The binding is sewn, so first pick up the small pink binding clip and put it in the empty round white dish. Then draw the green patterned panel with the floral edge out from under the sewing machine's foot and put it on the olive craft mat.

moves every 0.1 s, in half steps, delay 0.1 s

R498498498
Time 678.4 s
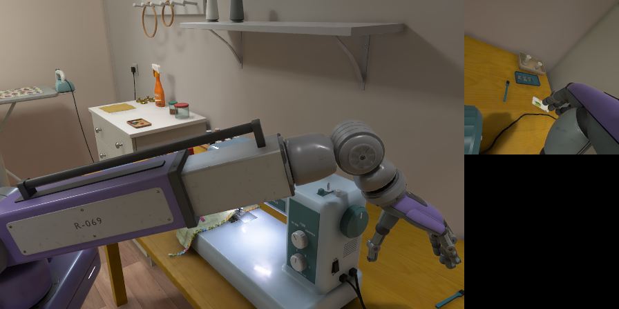C520 R571591380500600500600500499093t515490622i521603619m504605623r487605619l472601598e519547378

Rm500499500
Ri498500500m500485501r500493502l500498501
Ri496500500m500461494r500464501l501481507
Ri495500500m501442477r501442485l504457503
Rm502448466r503439464l509440482
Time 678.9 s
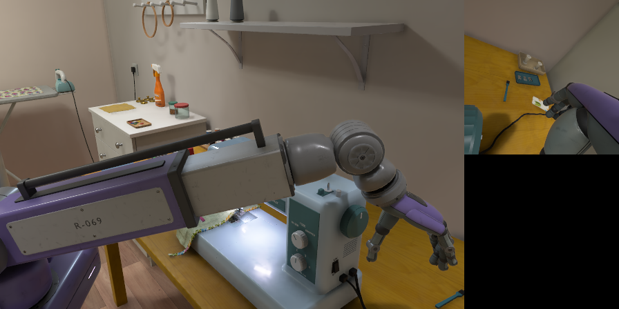C520 R571591380500600500600500499086t515490622i518603619m504578622r487584623l472591603e519547378

Rm502470470r504461461l509451468
Ri499500500r503483472l507474470
Rm501497493l503492483
Rr500499494
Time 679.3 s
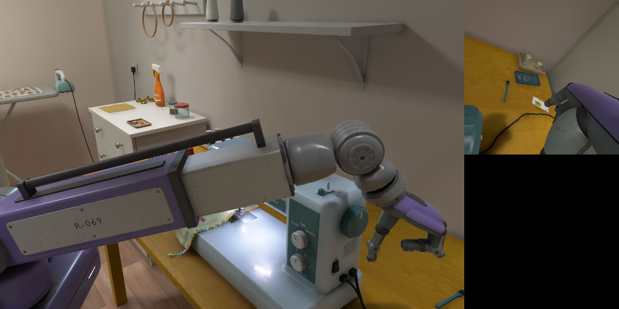C520 R571591380500600500600500499065t515490622i516603619m506537588r491532582l481534575e519547378

R498488498t500504500i500497501l501499497
R493472497500496500500t500508500i500494502r500500498l501500499
R487444495500492500500t500510500i500491503
R480416494500490500500t500511500i499490503
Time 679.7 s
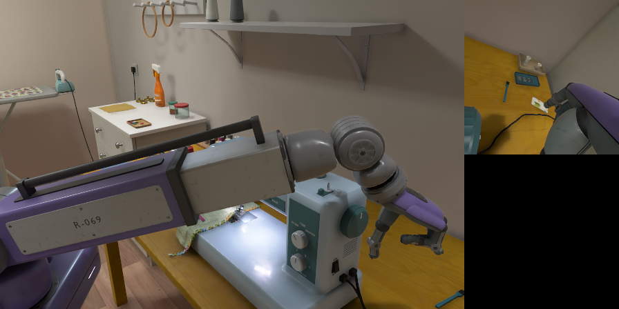C520 R571589380500600500600500500057t515496622i516599620m506536587r491532578l482532571e519546378

R474394493500488500500t500511500i499489502
R469384496500486500500t500511500i500489502
R460382506500484500500t500510500i500489501
R451388518500482500500t500507500i500490501
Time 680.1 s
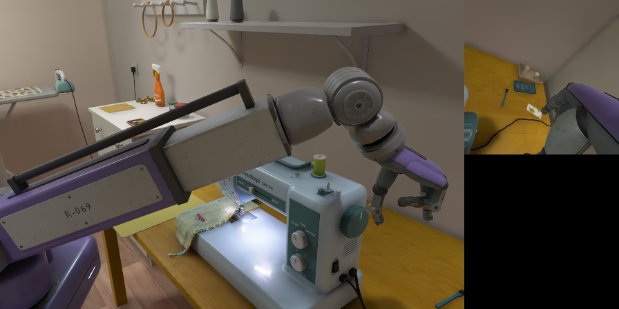C520 R566569379500600500600500509037t515509622i515586623m507536587r491532578l482532571e516531376

R438400535500482502500t500506500i500490500
R429416551500482502500t500504500i500489500
R420436567500484502500t500505500i500493500
R416454580500484502500t500506500i500493500
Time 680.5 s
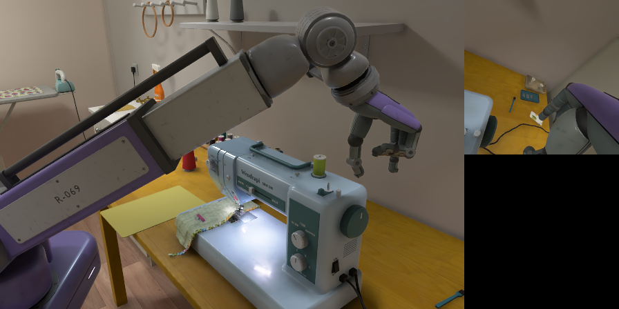C520 R554551387500600499598500520024t515516622i515573623m507536587r491532578l482532571e508515378

R413470587500486502500t500508500i500494500
R414482589500486502500t500508500
R412486591500486502500t500504500
R413488593500486502500t500505500
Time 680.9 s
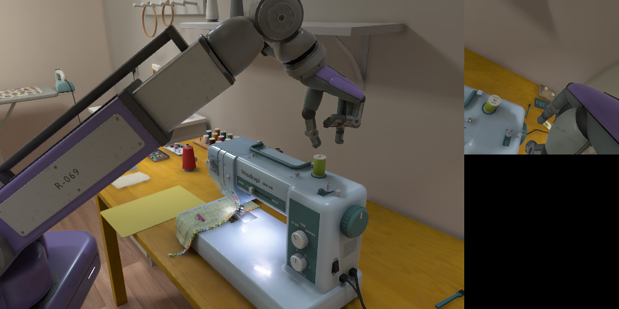C520 R539546403500600499596501529012t515524622i515566623m507536587r491532578l482532571e494510389

R413490595500488502500t500503499i500497500
R413490593501488504500t501511497i502488498m500499497r500499497l501500498
R414490591501488504500t500501500i500499500m499500500r500500499l501500500
R414488591503488504500t499500501i499504501m500500501
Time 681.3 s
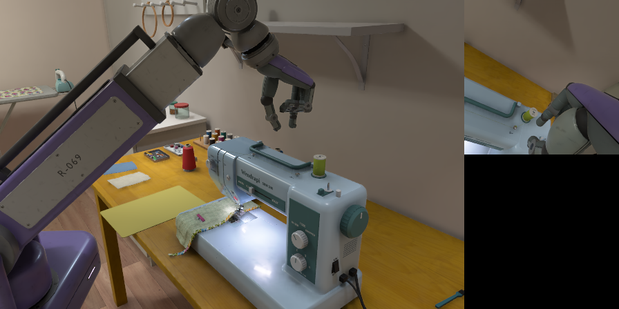C520 R522543420499600498593502536001t516531621i516559622m507536585r491531577l482532570e481509402

R415490593502488502500t499497501r500500501l500500501
R413490593500486502500
R413490593500486502500
R413488593500486502500
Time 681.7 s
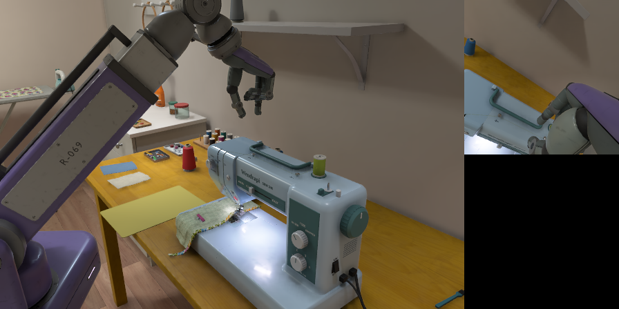C520 R506541437498600498590503544007t515529622i515566623m507536587r491531578l482532570e468508414

R414488591501488504500
R415488593501488504500
R415490593501488504500
R415490593502488502500
